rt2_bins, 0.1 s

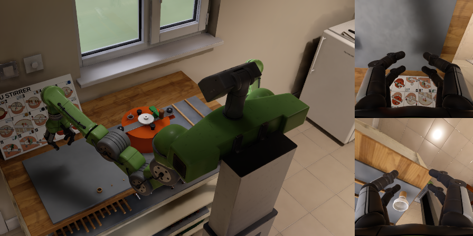R 427 -531 117, 0 0 -100, -87 -50 0, 63, tips 18 -40 146, 18 39 147, -18 40 146, -18 -40 146. L 577 414 202, 0 0 -100, -4 100 0, 37, tips 18 26 147, 18 -26 147, -18 -27 147, -18 26 147. Base. Camera -601 728 1367, 59 -47 -65, -57 -82 7

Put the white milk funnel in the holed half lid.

0 128 129 128 128 128 128 126 128 128 128 128 128 128 128 128 128 128 128 128 128 129 128 128 128 128 181 128 128 128 128 128 128 128 128 128 128 128 128 125 148 128
